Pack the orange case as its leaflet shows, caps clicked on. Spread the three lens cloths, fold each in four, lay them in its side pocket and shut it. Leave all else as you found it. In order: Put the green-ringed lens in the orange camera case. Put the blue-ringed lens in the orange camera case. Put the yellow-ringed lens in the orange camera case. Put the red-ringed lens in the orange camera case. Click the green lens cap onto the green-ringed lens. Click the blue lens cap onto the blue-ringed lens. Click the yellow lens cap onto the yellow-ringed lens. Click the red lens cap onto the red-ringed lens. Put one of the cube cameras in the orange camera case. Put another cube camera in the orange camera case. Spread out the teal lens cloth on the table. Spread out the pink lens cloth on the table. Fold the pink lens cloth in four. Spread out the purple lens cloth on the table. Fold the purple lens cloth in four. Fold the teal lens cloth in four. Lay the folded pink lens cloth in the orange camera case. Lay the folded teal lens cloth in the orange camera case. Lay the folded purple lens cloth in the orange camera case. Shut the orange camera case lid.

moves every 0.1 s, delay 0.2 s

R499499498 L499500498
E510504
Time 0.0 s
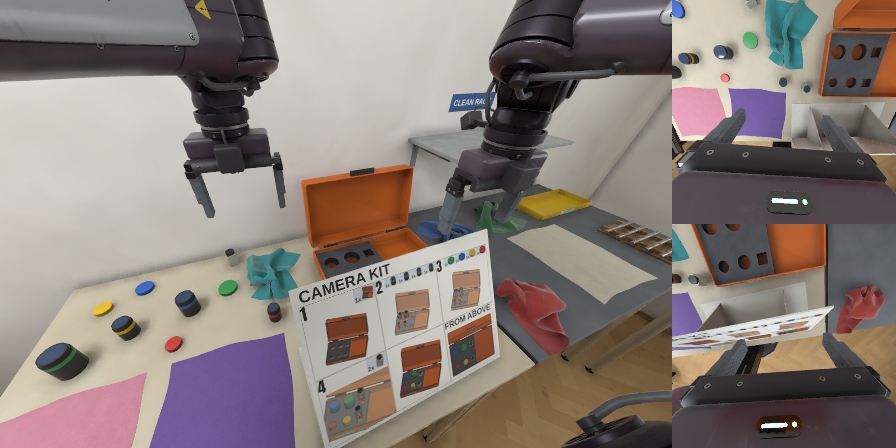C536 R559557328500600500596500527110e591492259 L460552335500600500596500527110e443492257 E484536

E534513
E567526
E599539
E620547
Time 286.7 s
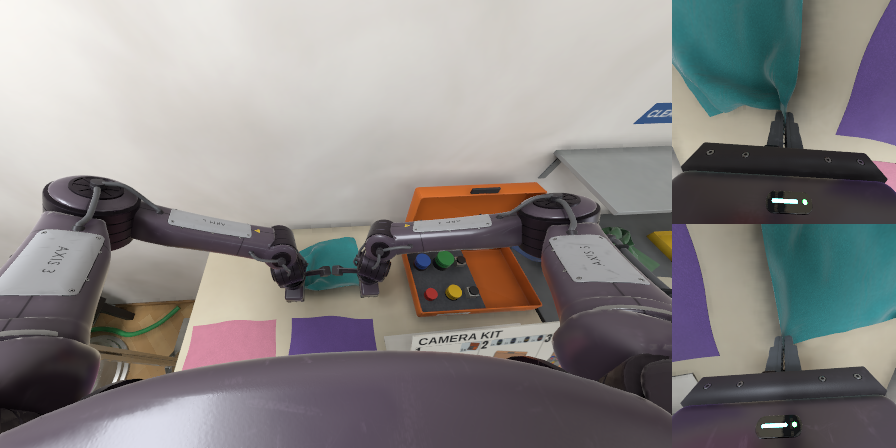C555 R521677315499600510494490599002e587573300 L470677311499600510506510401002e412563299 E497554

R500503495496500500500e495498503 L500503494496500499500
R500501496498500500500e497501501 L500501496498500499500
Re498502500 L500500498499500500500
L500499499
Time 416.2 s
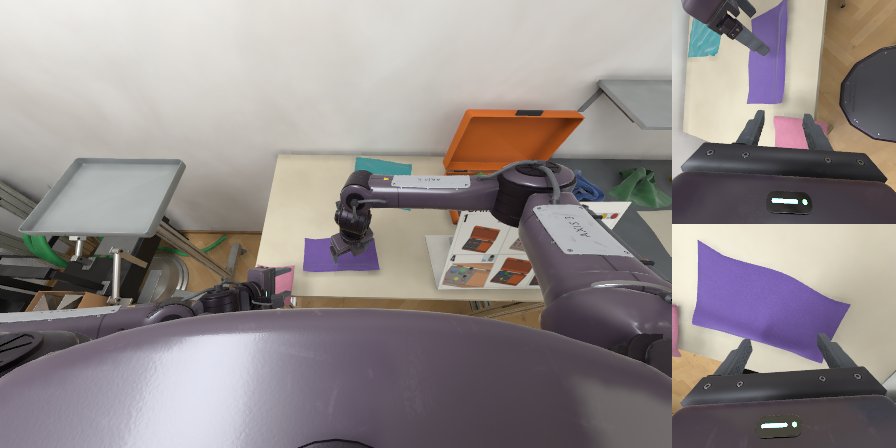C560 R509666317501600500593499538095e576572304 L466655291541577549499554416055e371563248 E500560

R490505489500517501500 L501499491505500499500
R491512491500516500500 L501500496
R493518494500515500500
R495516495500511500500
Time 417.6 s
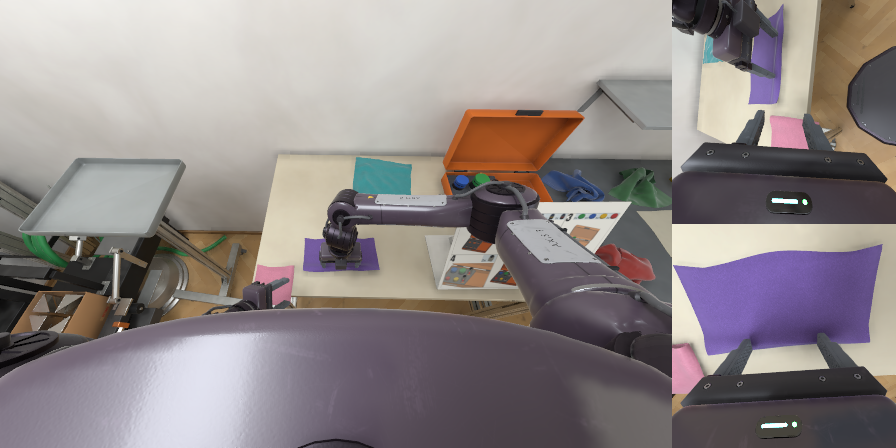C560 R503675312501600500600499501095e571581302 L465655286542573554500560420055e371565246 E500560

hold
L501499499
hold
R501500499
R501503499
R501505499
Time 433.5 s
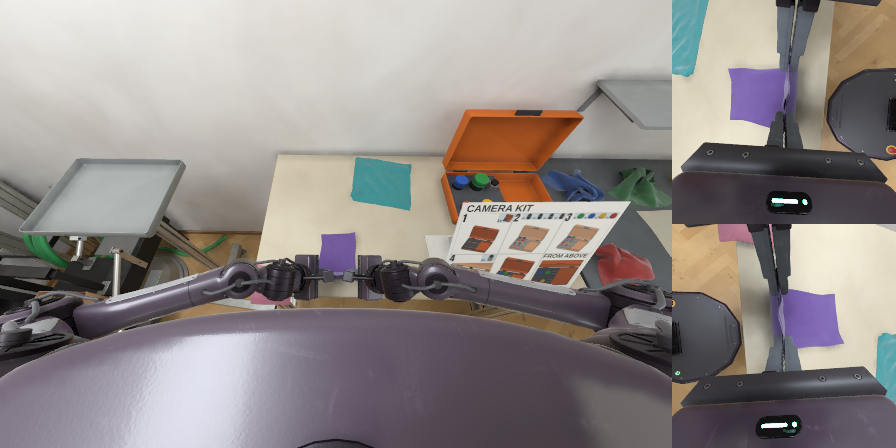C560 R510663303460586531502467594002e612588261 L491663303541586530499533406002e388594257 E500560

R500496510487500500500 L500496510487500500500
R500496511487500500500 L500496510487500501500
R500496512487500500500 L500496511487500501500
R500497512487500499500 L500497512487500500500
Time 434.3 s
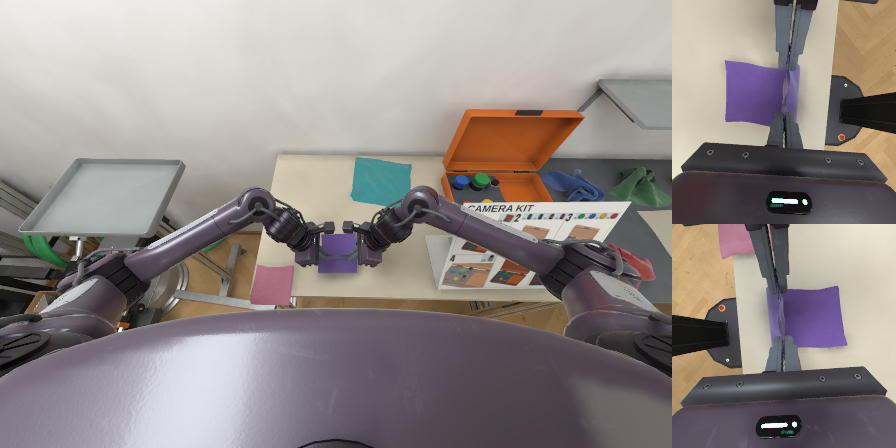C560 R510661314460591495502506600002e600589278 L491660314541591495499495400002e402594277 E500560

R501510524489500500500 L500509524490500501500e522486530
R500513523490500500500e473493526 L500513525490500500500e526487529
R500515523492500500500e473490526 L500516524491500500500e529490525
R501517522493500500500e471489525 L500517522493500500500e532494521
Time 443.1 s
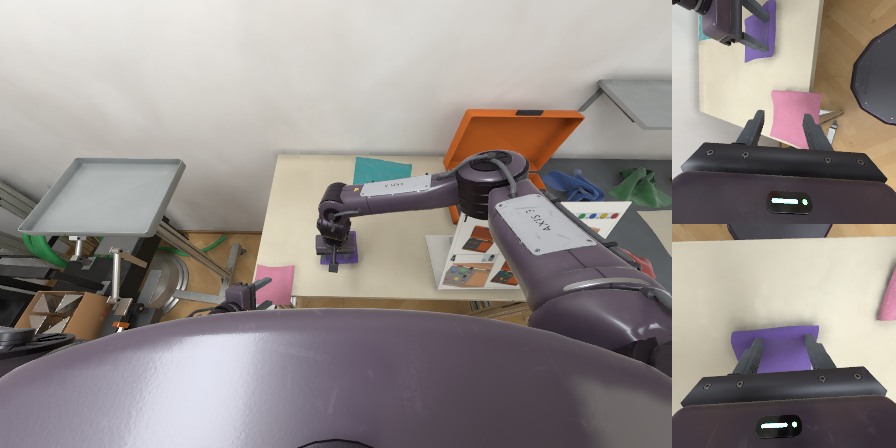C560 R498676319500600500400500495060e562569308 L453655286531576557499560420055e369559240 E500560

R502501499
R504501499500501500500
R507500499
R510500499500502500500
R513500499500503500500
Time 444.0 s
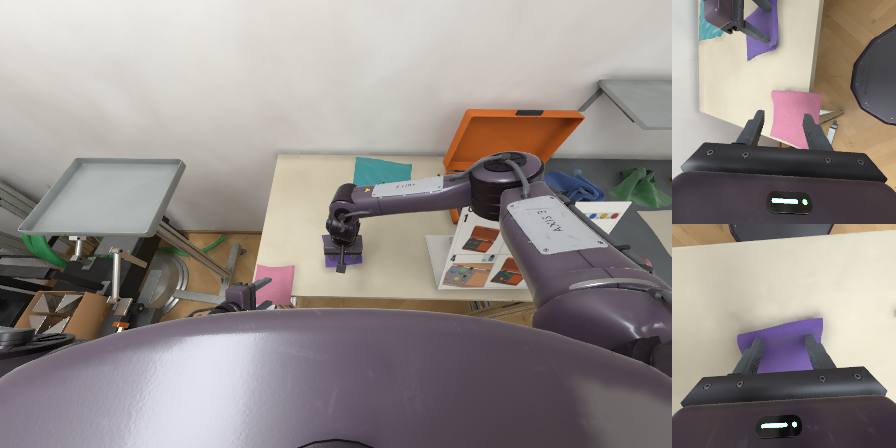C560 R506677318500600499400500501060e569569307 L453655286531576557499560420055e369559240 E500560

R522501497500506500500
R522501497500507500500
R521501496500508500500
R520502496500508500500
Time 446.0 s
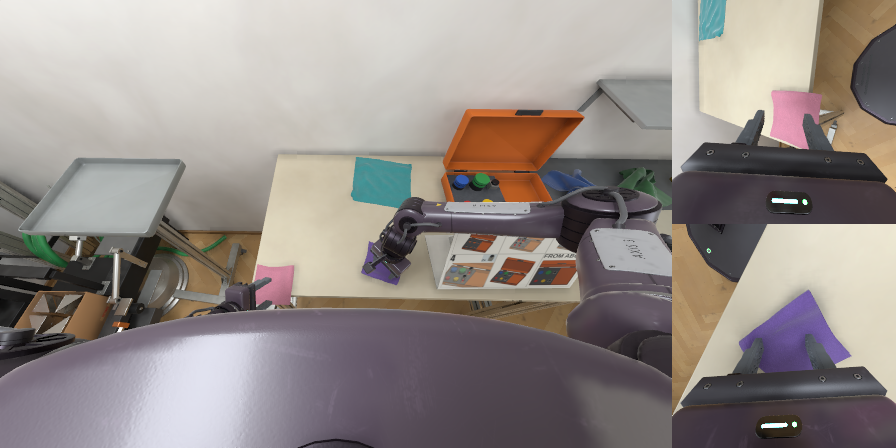C560 R539678309500600500441500581060e601572291 L453655287531576557499560420055e369559241 E500560

R506502492501517500500
R506502492500517500500
R506502491500517500500
R505502490500517500500
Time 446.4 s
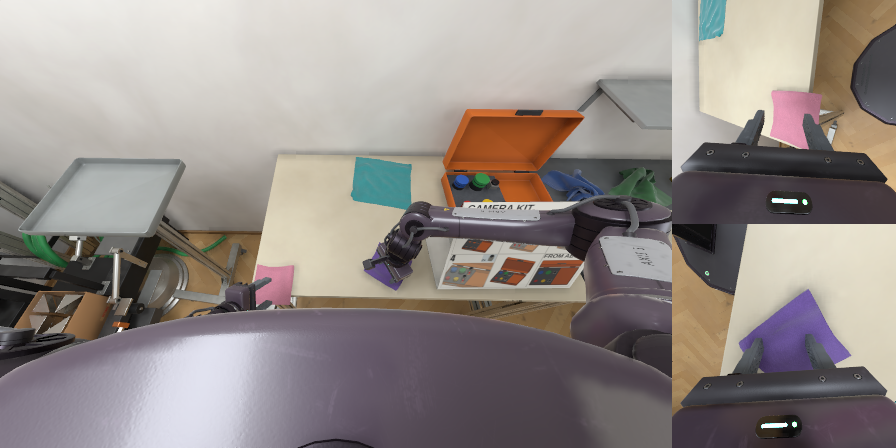C560 R541678307500600500464500593060e604573288 L453655287531576557499560420055e369559241 E500560

R505502489500516500500
R504502489500515500500
R504502489500514500500
R503502490501512500500
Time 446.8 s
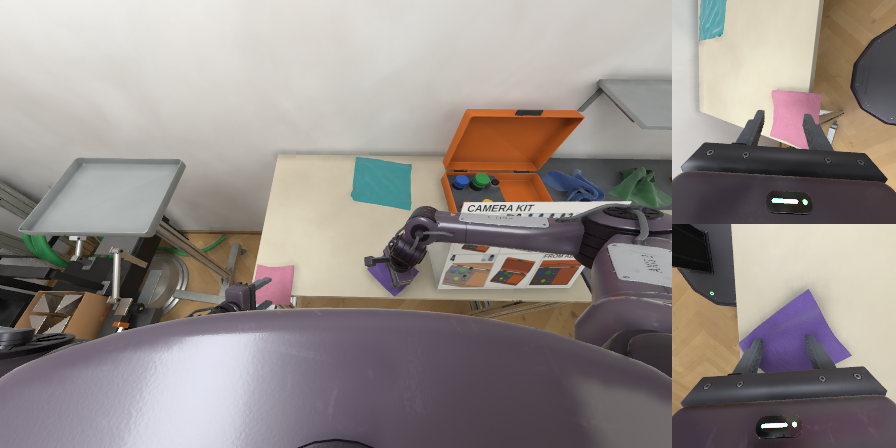C560 R543678303500600500488500599060e607574284 L453655287531576557499560420055e369559241 E500560

R502503491501509500500
R501503493500506500500
R501502494500504500500
hold
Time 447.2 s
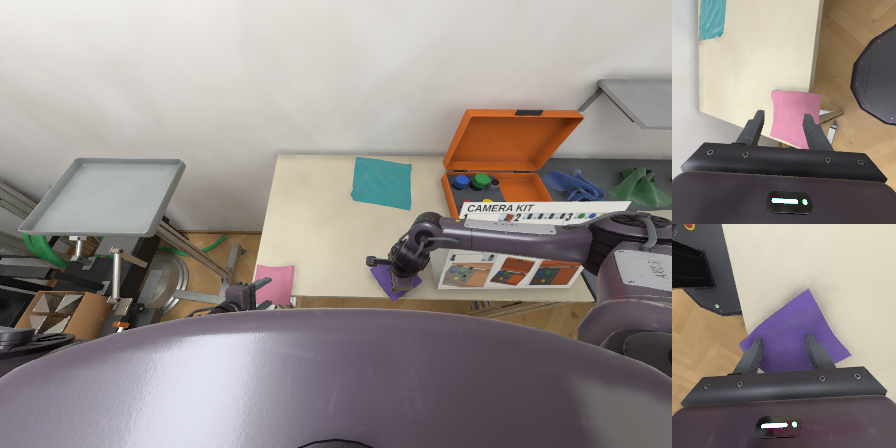C560 R544678300500600500502500600060e608575282 L453655287531576557499560420055e369559241 E500560

hold
hold
R501500498
R501497498
R500493499
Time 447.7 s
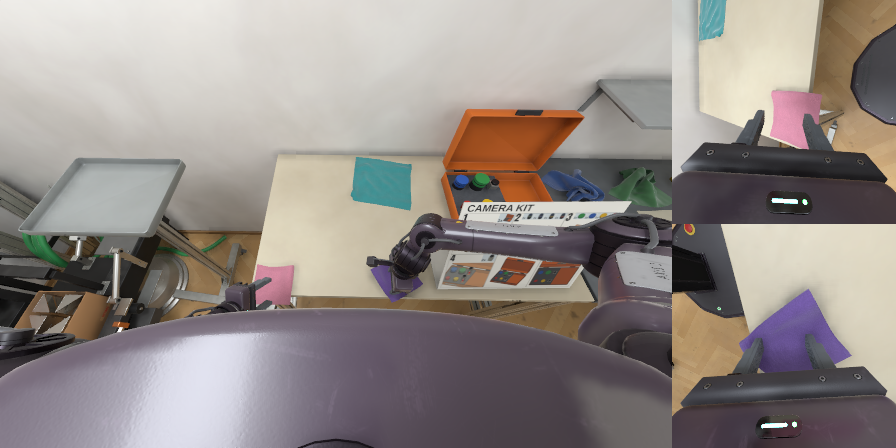C560 R544678299500600500504500600060e609575281 L453655287531576557499560420055e369559241 E500560

R500489501500501500519
R501491503500503500500
R502494503500506500500
R502497504500507500500
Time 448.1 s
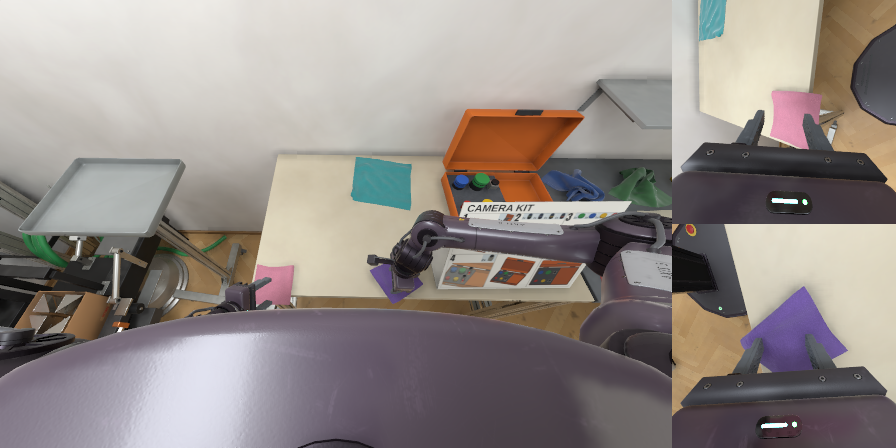C560 R544675300500600500506500600060e609573281 L453655287531576557499560420055e369559241 E500560

R502499506500507500500
R502500506500507500500
R503500505500508500500
R503499505500508500500
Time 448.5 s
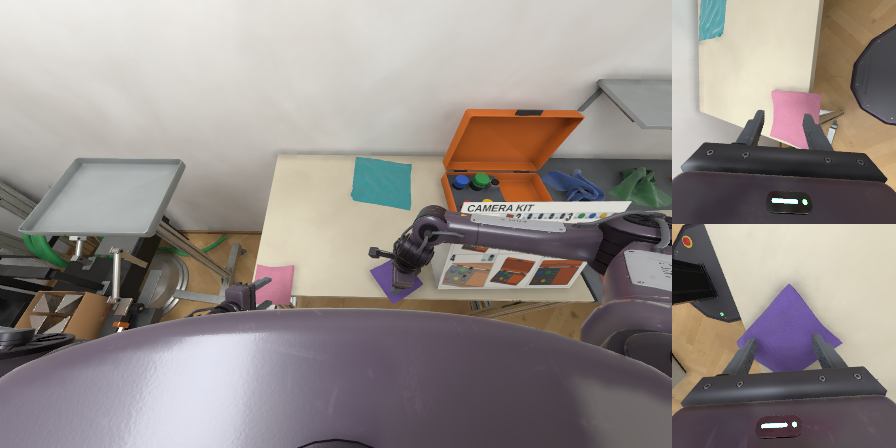C560 R545674302500600500517500598079e610573281 L453655287531576557499560420055e369559241 E500560

R503499506500507500500
R502499506500507500500
R502500505500507500500
R502503504500506500500
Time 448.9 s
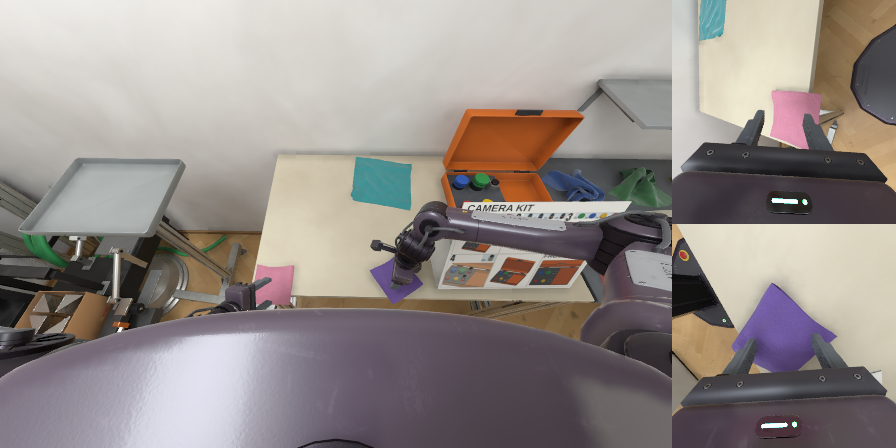C560 R546674305500600500529500596079e609573281 L453655287531576557499560420055e369559241 E500560

R502505503500504500500
R501505501
R500504500
R500502499
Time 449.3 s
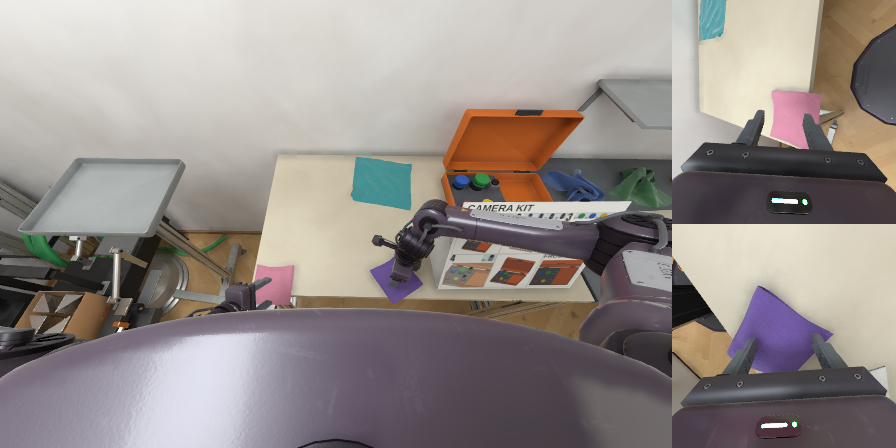C560 R547676307500600500535500594079e609574281 L453655287531576557499560420055e369559241 E500560

hold
hold
R501501499
R501502499
R501503499
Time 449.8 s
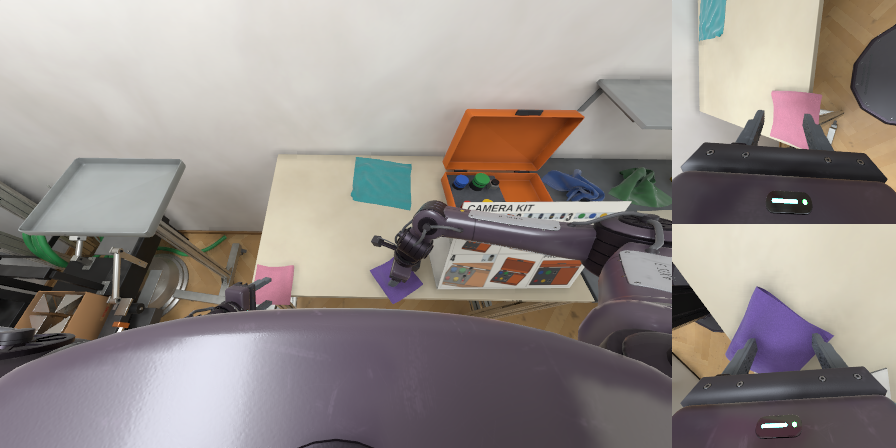C560 R547677307500600500535500594079e609575281 L453655287531576557499560420055e369559241 E500560

R500504499
R500504499
R500503499
R500503499
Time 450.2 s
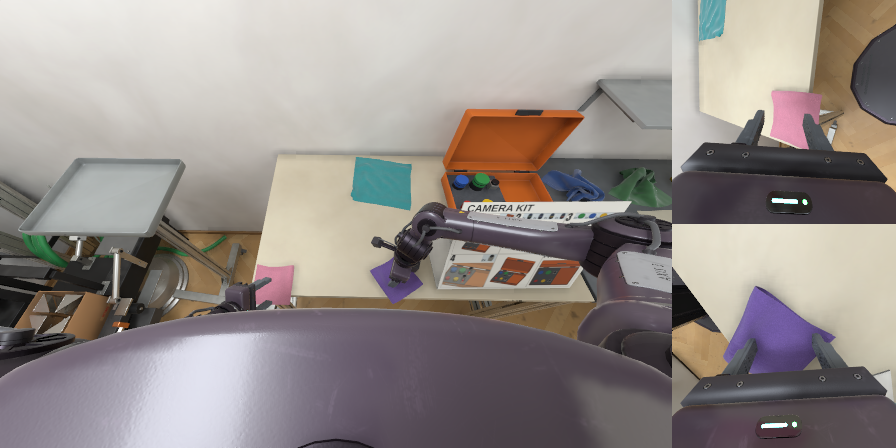C560 R547678307500600500535500594079e608575281 L453655287531576557499560420055e369559241 E500560

hold
R501503499500501500500
R501503499500502500500
R501503498499503500500
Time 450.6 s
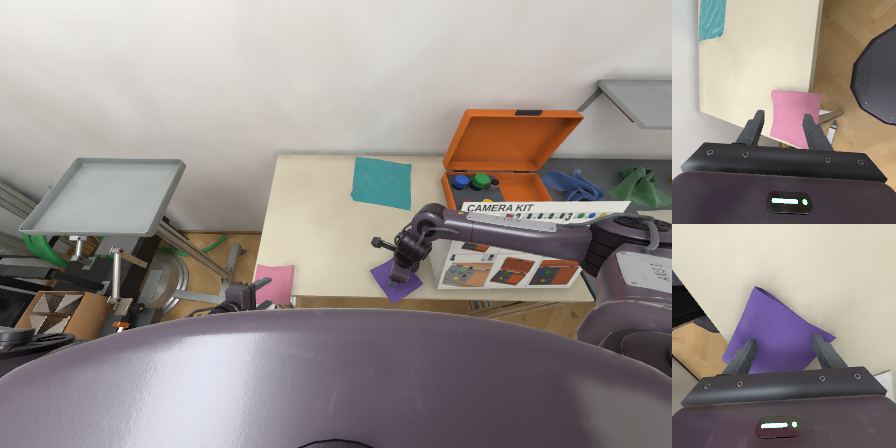C560 R547678307500600501535499594079e608575282 L453655287531576557499560420055e369559241 E500560

R502503497499505500500
R504503495500508500500
R506503493500511500500
R507503492499512500500 L501499499
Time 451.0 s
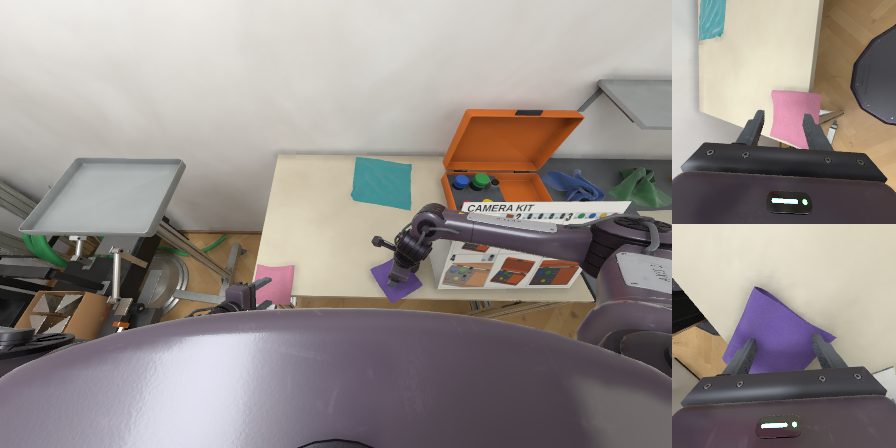C560 R547678306500600501542499591079e609576281 L453655287531576557499560420055e369559241 E500560

R507503491499513500500
R508503490499514500500
R509503489499515500500
R509503488500514500500
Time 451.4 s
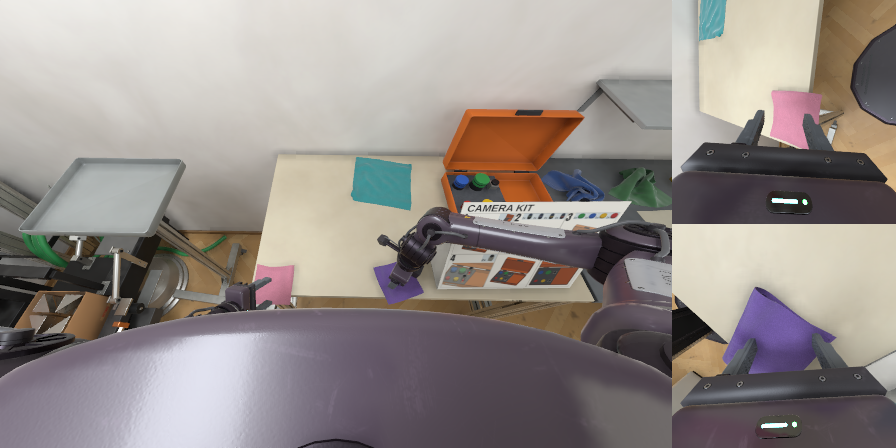C560 R550678304500600501559499581079e611576277 L453655287531576557499560420055e369559241 E500560

R508504488500513500500
R507504490499511500500
R507503491499509500500
R506503492499507500500
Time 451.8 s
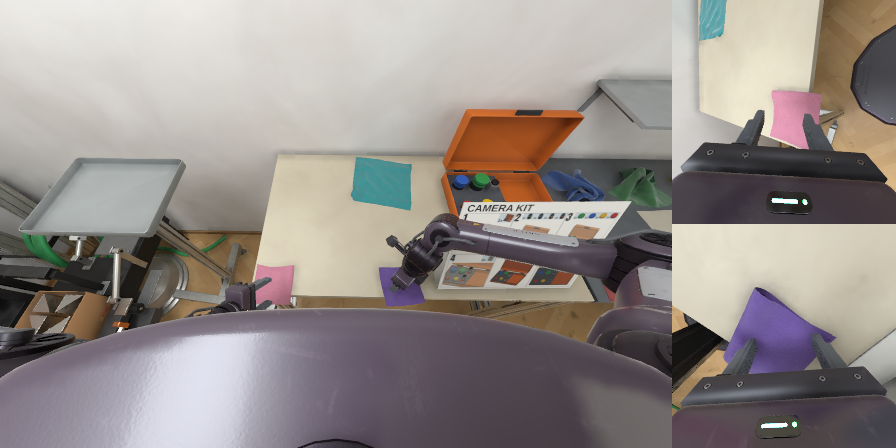C560 R552678300500600501573499568079e614575274 L453655287531576557499560420055e369559241 E500560

R504503494499504500500
R503503495499502500500
hold
hold
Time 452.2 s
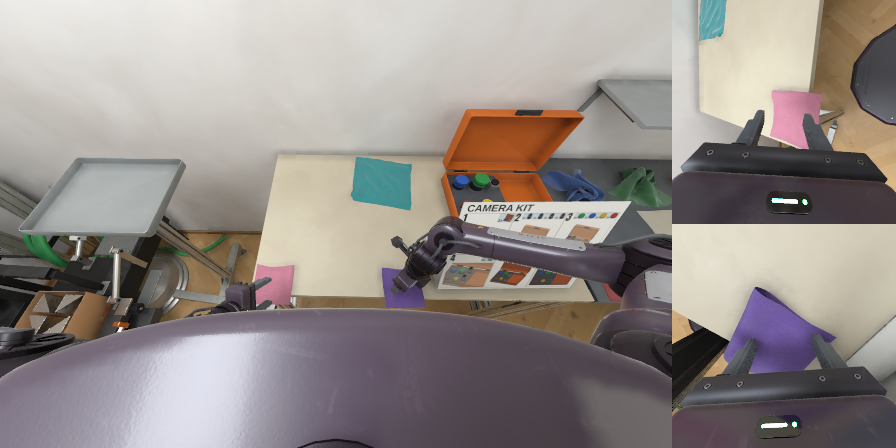C560 R553678299500600501578499563079e615575272 L453655287531576557499560420055e369559241 E500560

hold
R502500497
R501496497
R499488499
R495481502500501500526
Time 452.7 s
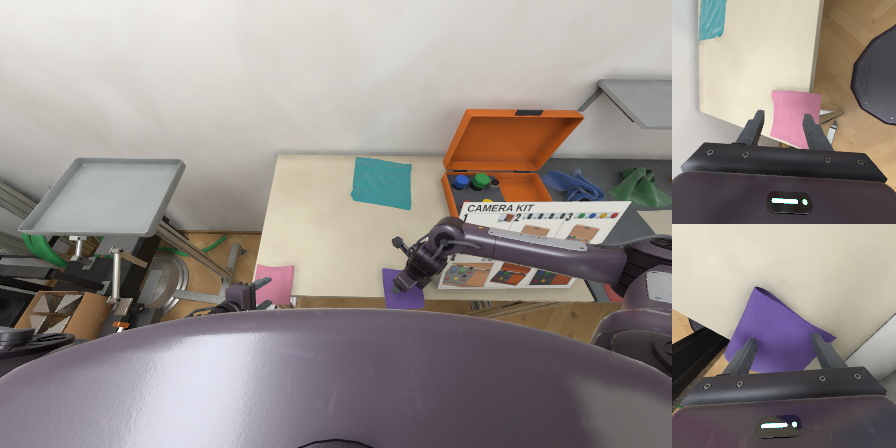C560 R554678298500600500578500563079e615575272 L453655287531576557499560420055e369559241 E500560

R485481509500503500500
R475484517499505500500
R471487522499506500500
R472490524500507500500e475504527
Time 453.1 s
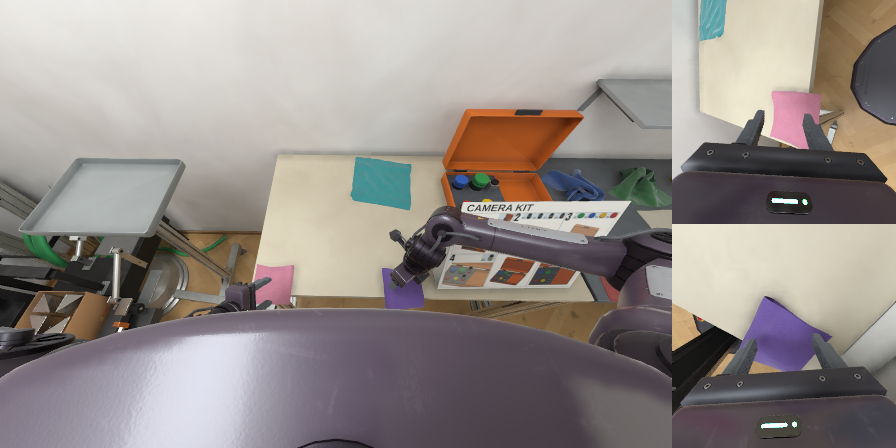C560 R547670302500600500581500559079e612575277 L453655287531576557499560420055e368559241 E500560

R478493527500509500500e477496528
R486496529500511500500e479494524
R493498534500512500500
R499500537500514500500
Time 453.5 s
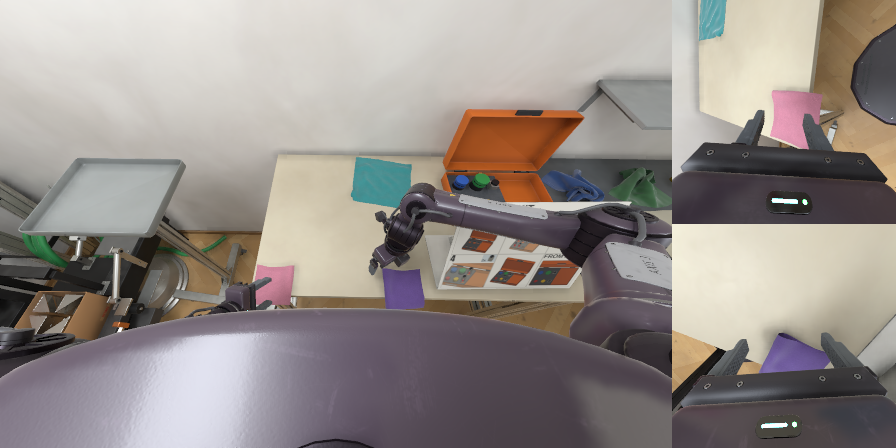C560 R538667314500600499588500547105e602575288 L453655287531576557499560420055e369559240 E500560

R502502538500515500500
R503502539500515500500
R503502540501514500500
R503502539501514500500
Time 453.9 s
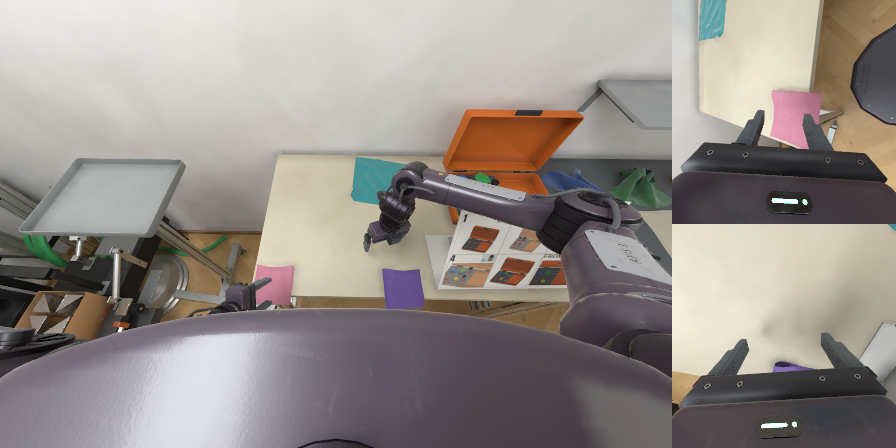C560 R537668332500600498596500526105e595575294 L453655287531576557499560420055e369559240 E500560

R504502539501515500500
R504502539500515500500
R503502539500514500500
R503501538501514500500
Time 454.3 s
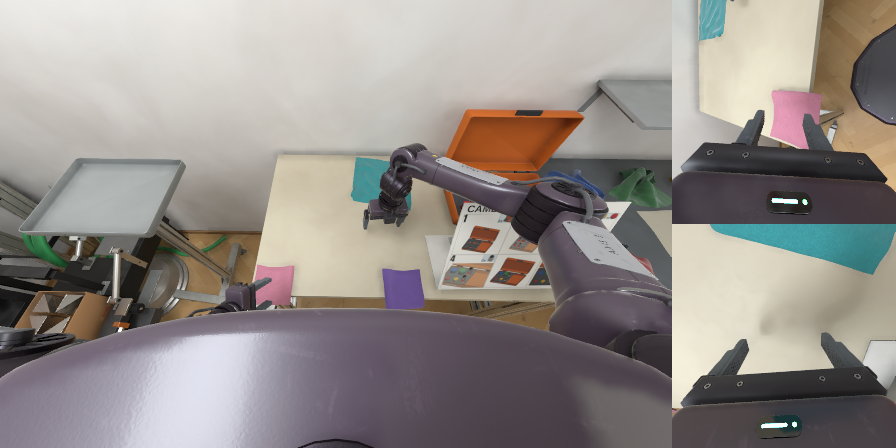C560 R539669350500600498600500504105e585576299 L453655287531576557499560420055e369559240 E500560

R503501532501512500500
R503501525501510500500
R502500516501507500500
R502499509
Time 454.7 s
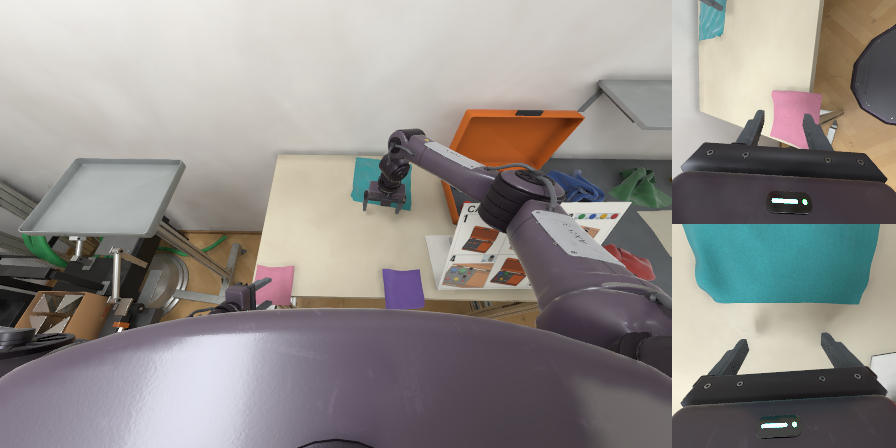C561 R540670364500600499599500485105e572575304 L453655286531576557499560420055e369559240 E500560

R502499503500501499500
hold
hold
hold
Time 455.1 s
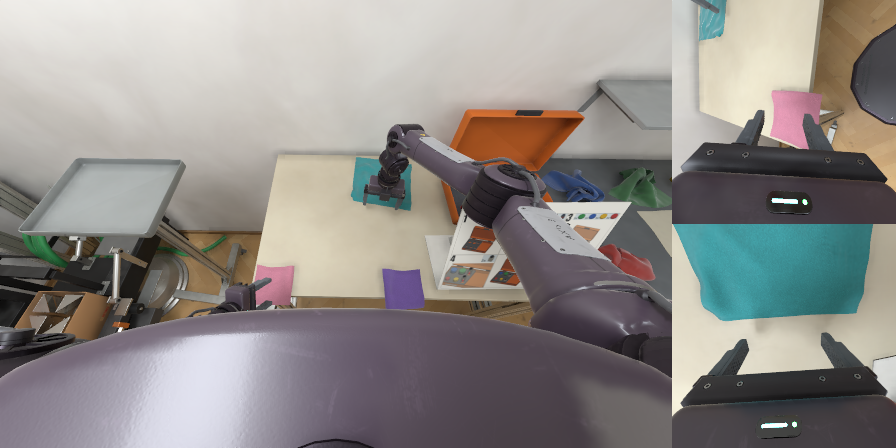C560 R540670367500600499598499482105e568574305 L453655286531576557499560420055e369559240 E500560

hold
hold
R501500498
hold
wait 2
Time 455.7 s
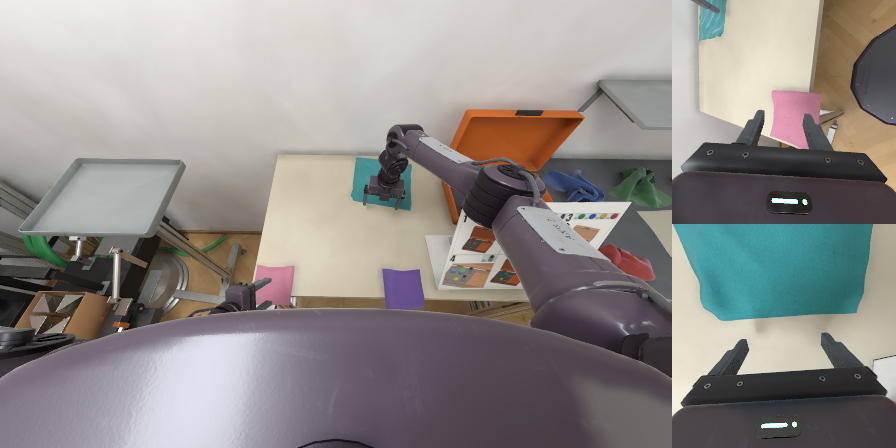C560 R540670367501600499598499482105e568574305 L453655286531576557499560420055e369559240 E500560

B503500500
B510499500
B521497500
B531496500
B539495500
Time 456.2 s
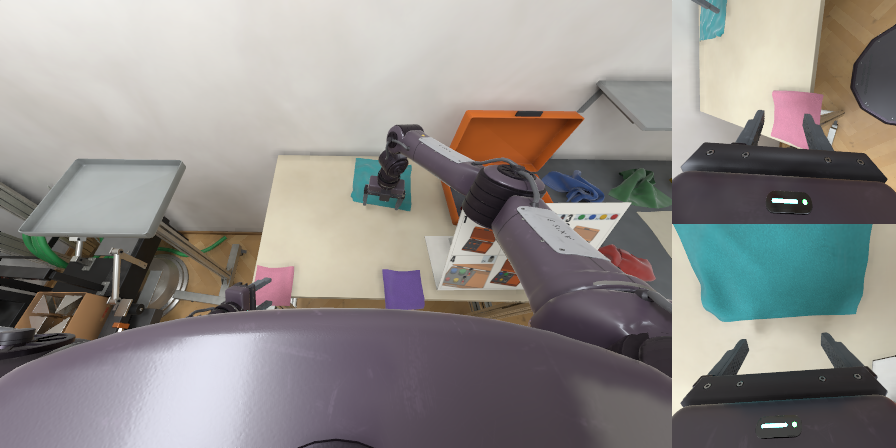C560 R540670368501600499598499482105e568574309 L453655287531576557499561420055e369559244 E500560

B543494500
B544494500
B541495500
B535496500
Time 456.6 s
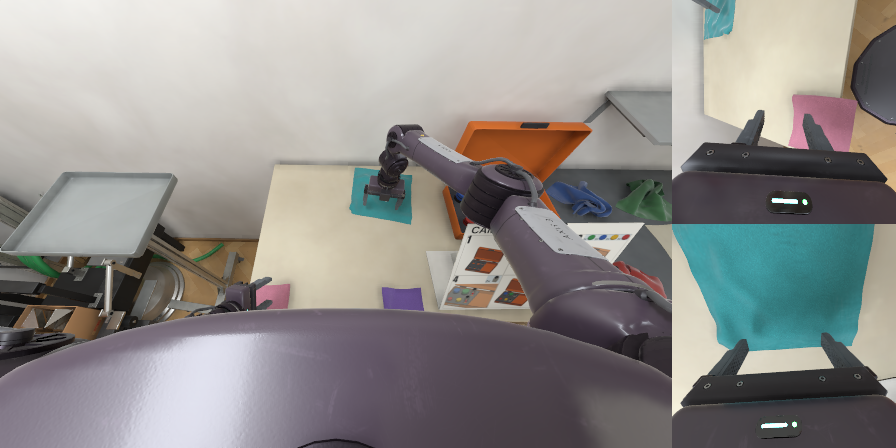C561 R540671367501600499598499482105e568574307 L453655287531576557499560420055e369559242 E500560

B527497500
B517498500
hold
hold
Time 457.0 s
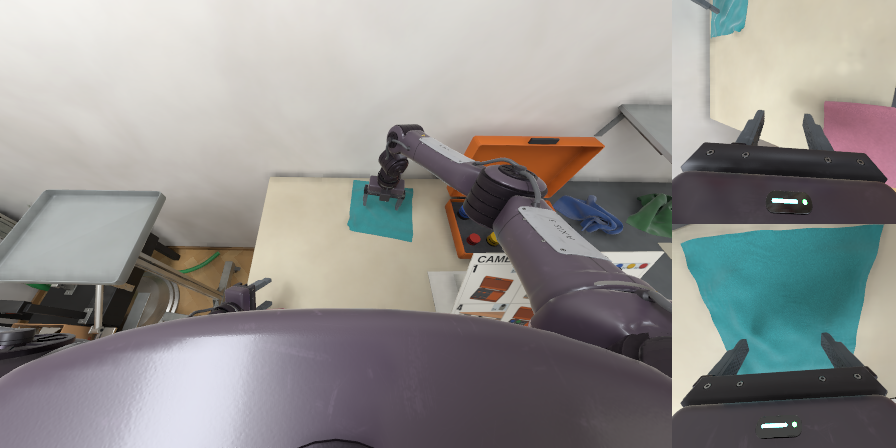C561 R540671366500600499598499482105e569574304 L453655285531576557499560420055e369559239 E500560

hold
hold
hold
hold
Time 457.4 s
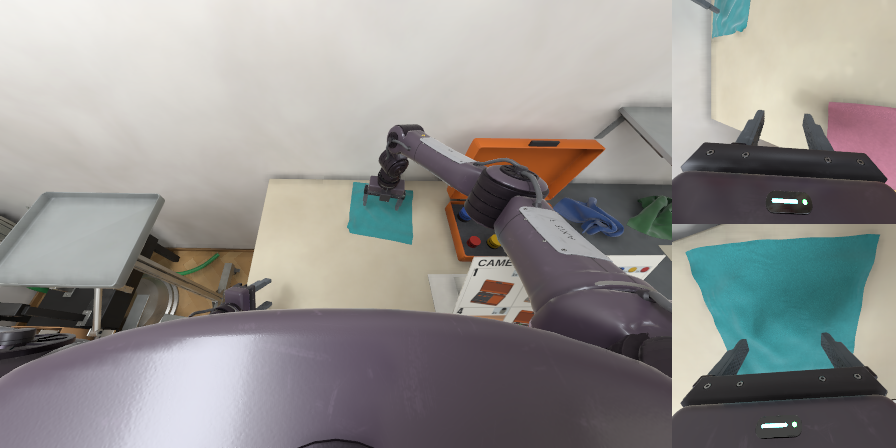C560 R540670367501600499598499482105e569574306 L453655286531576557499560420055e369559241 E500560

hold
hold
hold
hold
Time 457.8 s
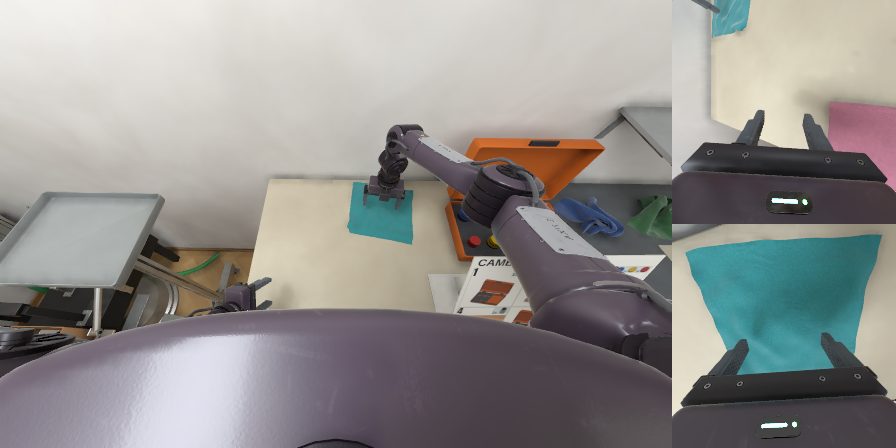C561 R540671367501600499598499482105e568574305 L453655286531576557499560420055e369559240 E500560

R501501499
R502503499
R503506499
R503509499501500500500
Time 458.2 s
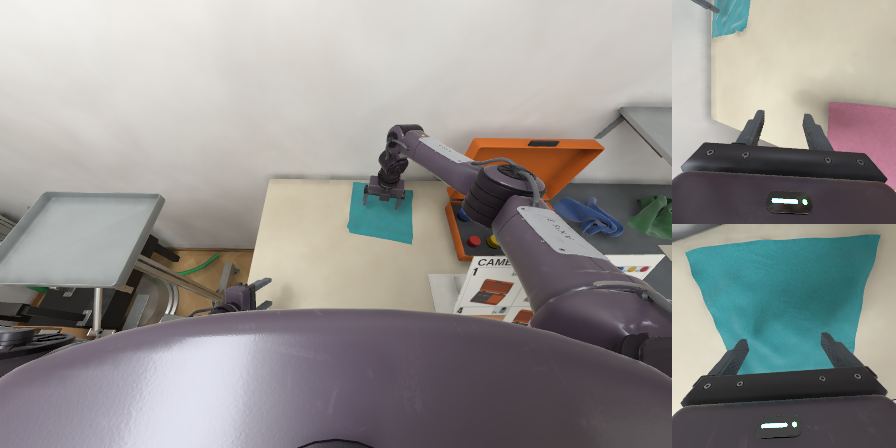C560 R540671367501600499598499482105e568574305 L453655286531576557499560420055e369559240 E500560

R503510499
R504510499
R503507499501500501500
R502504499
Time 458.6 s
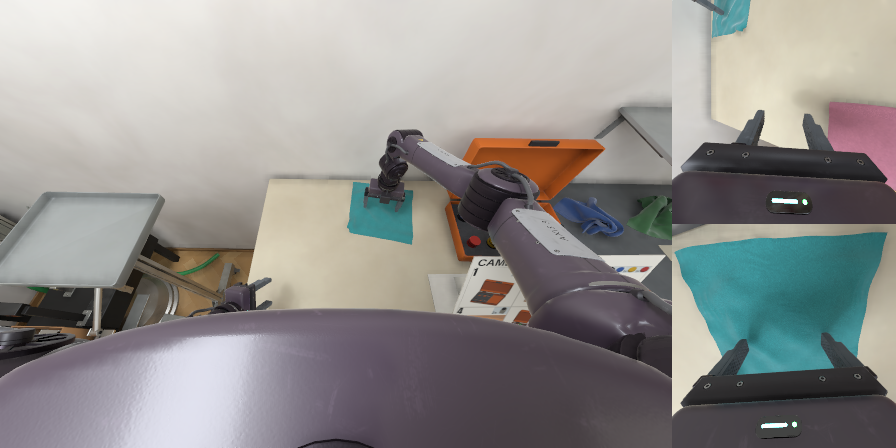C560 R541675367501600499598499482105e565576305 L453655286531576557499560420055e369559240 E500560

hold
hold
hold
R501500498
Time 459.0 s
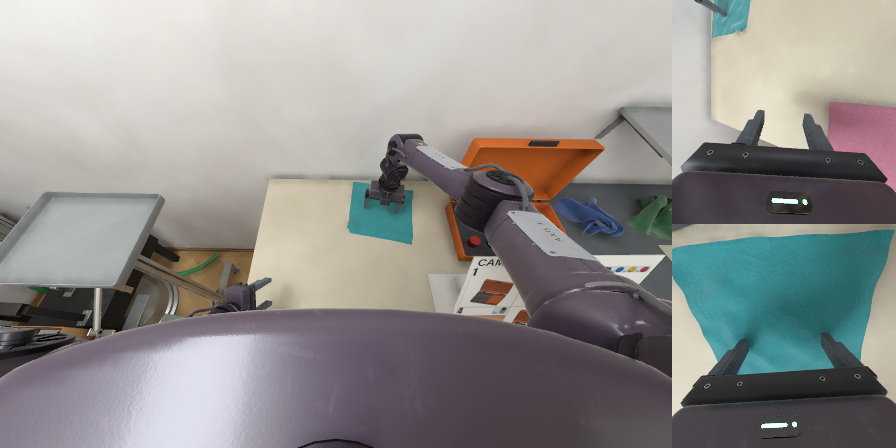C560 R542677368500600500598500482105e566577305 L453655286531576557499560420055e369559240 E500560

R501501498
R501501498
R501501498
R501501498
hold
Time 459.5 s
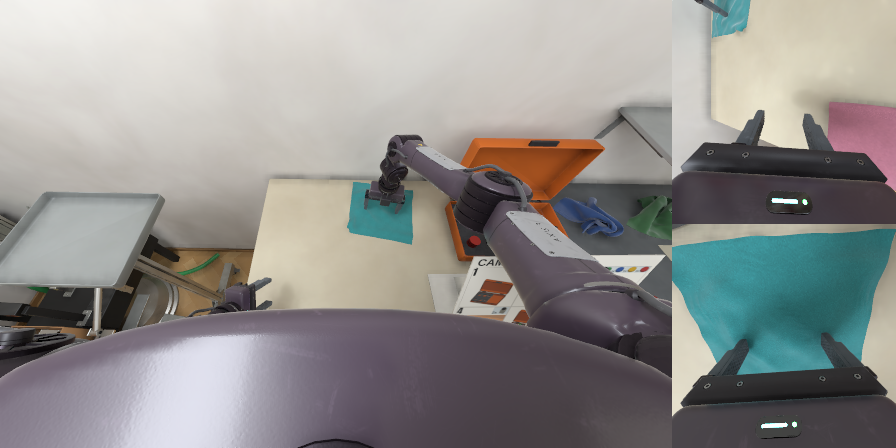C560 R542678368500600500598500482105e565577304 L453655286531576557499560420055e369559240 E500560

R500501498
hold
R501501498500499500500
R501500497500498500500
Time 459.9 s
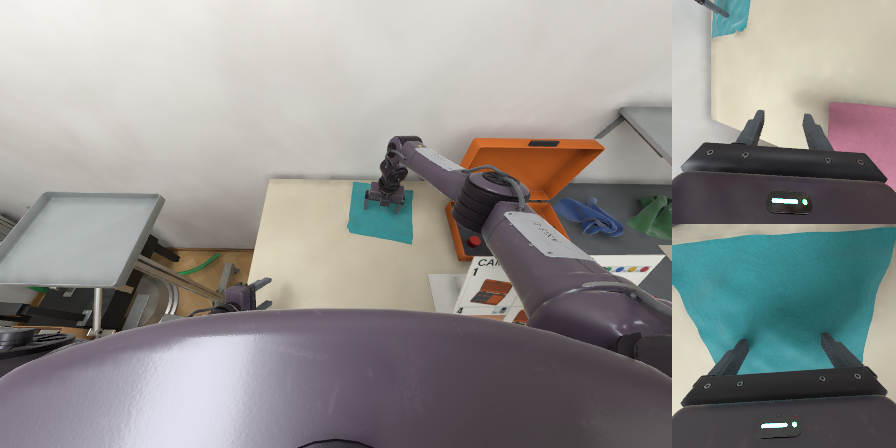C560 R542679368500600500598500482105e564578304 L453655286531576557499560420055e369559240 E500560

R501500496500495500500
R502501494500492500500
R502502492500489500500
R502502490500485500500
